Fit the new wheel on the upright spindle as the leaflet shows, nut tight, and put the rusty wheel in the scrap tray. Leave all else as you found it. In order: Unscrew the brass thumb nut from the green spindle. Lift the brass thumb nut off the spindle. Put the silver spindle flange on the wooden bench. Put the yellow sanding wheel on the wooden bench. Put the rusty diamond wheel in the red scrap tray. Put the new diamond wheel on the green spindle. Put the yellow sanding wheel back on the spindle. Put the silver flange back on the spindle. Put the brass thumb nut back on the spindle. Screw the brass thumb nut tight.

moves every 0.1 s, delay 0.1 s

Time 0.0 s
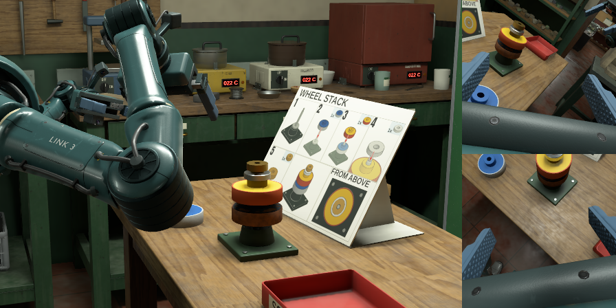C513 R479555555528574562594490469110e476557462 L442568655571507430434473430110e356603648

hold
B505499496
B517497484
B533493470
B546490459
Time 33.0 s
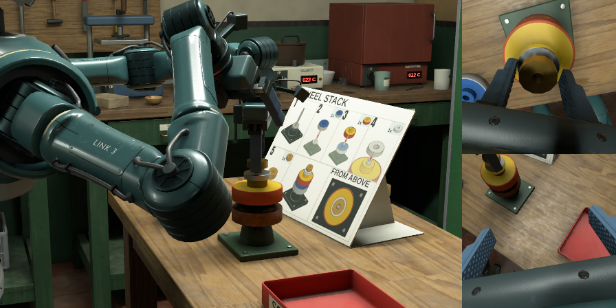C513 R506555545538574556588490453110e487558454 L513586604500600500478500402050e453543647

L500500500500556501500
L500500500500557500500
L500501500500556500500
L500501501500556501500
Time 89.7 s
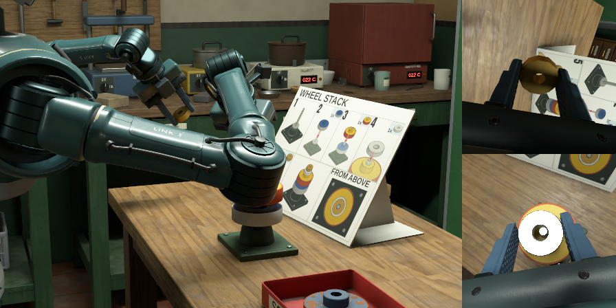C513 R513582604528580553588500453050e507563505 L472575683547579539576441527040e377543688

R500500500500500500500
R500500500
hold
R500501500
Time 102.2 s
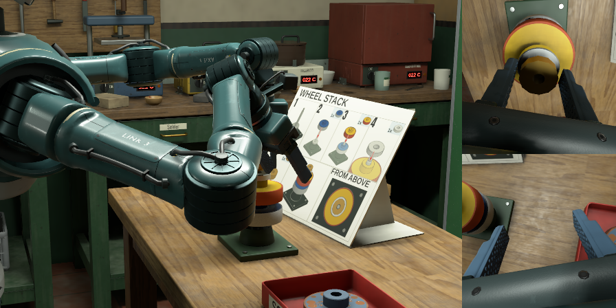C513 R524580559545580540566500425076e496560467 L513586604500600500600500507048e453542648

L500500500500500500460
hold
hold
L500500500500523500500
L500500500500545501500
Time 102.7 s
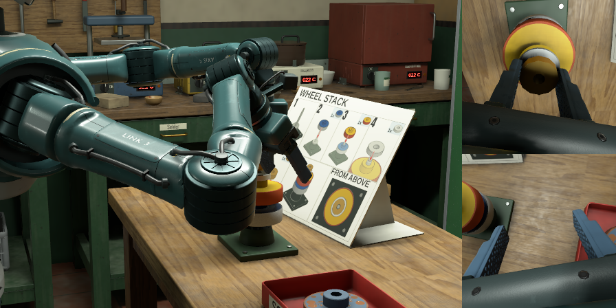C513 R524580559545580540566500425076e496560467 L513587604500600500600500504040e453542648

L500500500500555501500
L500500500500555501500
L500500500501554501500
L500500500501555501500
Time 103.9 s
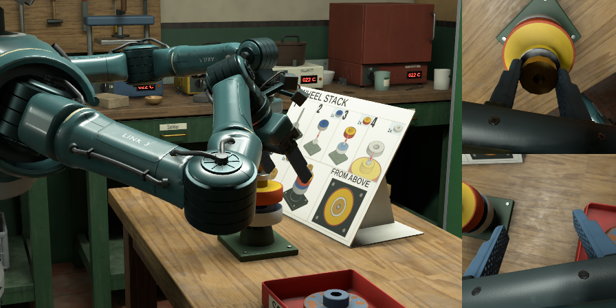C513 R524580559545580540566500425076e496560467 L513587604500600498436499423040e453541648

L500500501502555500500
L500500501502555500500
L500500501501555500500
L500500501501555500500
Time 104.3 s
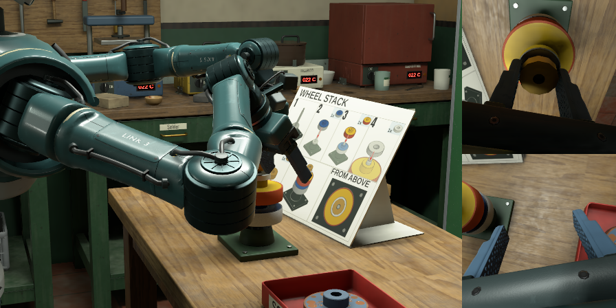C513 R524580559545580540566500425076e496560467 L513587604500600499400500492040e453541648

L500500501501555500500
L500500501501555500500
L500501501501556500500
L500501501501555500500
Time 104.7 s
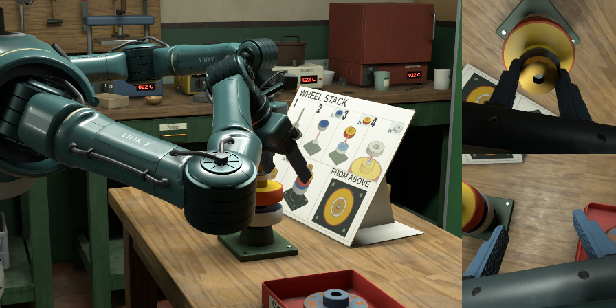C513 R524580559545580540566500425076e496560467 L513587604500600499433500574040e453541648

L501501501501555500500
L501501501501555500500
L501501501501555500500
L501501501501551500500
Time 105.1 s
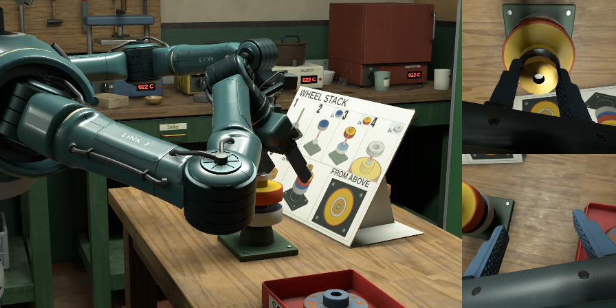C513 R524580559545580540566500425076e496560467 L513587604500600499497501600040e453541648

L501501501501533500500
hold
L501501501501502500500
hold
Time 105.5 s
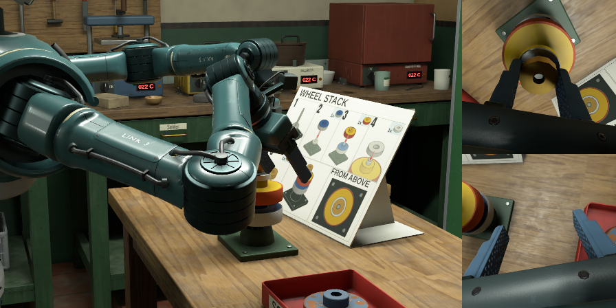C513 R524580559545580540566500425076e496560467 L513587604500600499545501590040e453541648

hold
L501500501501499500510
hold
L500501500
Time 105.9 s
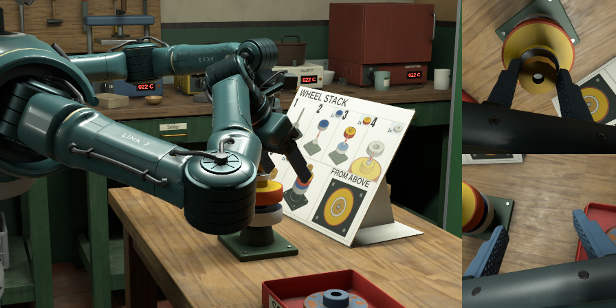C513 R524580559545580540566500425076e496560467 L513587605500600499544501590050e453541648

hold
L500500499500497500500
L500500500500478500500
L500500500500457500500
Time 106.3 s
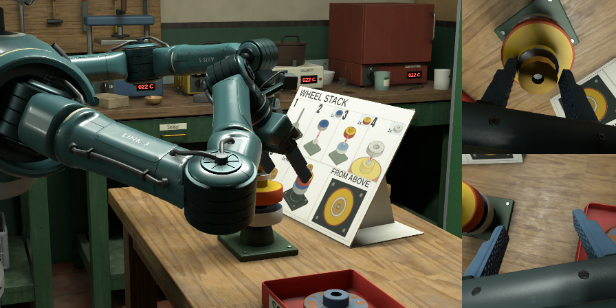C513 R524580559545580540566500425076e496560467 L513587604500600500533500594050e453541648

L500500500500447499500
L500500500500445499500
L500500500500444500500
L500500500500445500500
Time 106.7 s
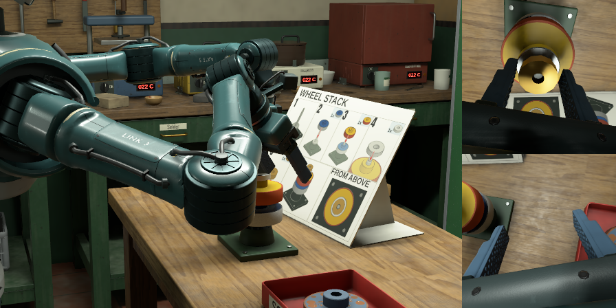C513 R524580559545580540566500425076e496560467 L513587604500600500456500590050e453541648

L500500500500445499500
L500500500500445499500
L500500500499445499500
L500500500499445499500
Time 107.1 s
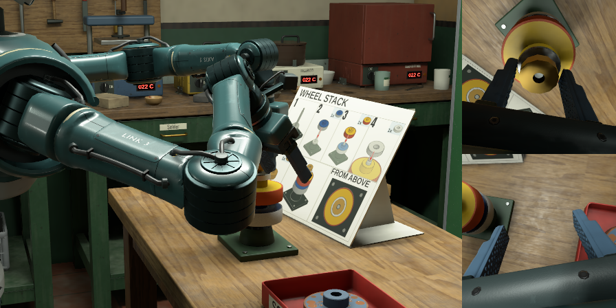C513 R524580559545580540566500425076e496560467 L513587604500600500408500540050e453541648

L500500500500445500500e500505500
L500500500500445500500
L500500499500445499500
L500500500500445499500
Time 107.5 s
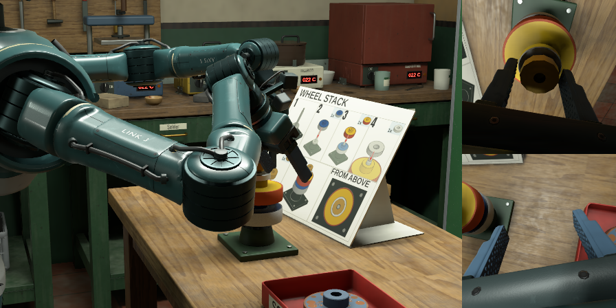C513 R524580559545580540566500425076e496559466 L513587604500600500408500461050e453542648

L500499500500445499500
L500500500500445499500
L500500500500445499500
L500500500499445499500
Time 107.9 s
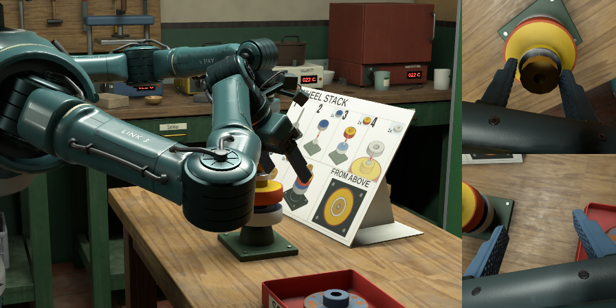C513 R524580559545580540566500425076e496559466 L513587604500600500464500407050e453542648

L500500500499445500500
L500500500500445500500
L500500500500445500500
L500500500500445499500
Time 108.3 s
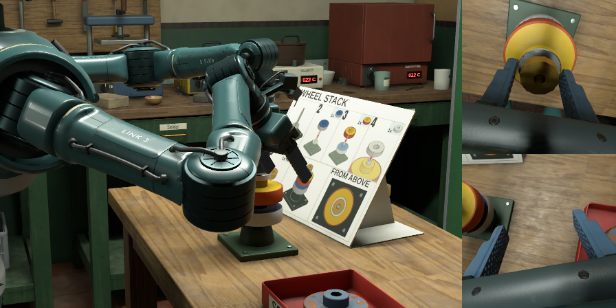C513 R524580559545580540566500425076e496559466 L513587604500600500542500409050e453543648

L500500500500445499500
L500500500500445500500
L500500500500445500500e500498501
L500500500500449499500
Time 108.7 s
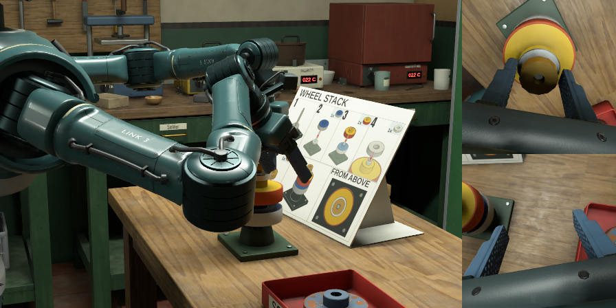C513 R524580559545580540566500425076e496559466 L513587604500600500597500477050e453543647

L500500500500467499500
hold
L500500500
L500500500500500500460
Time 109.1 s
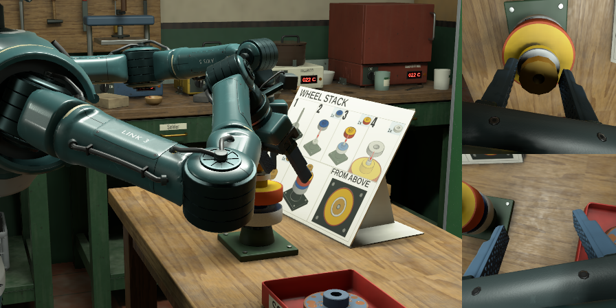C513 R524580559545580540566500425076e496559466 L513587604500600500600500506050e453543648

L500500500500500500460
L500500500500500500460
L500500500500500500460
hold
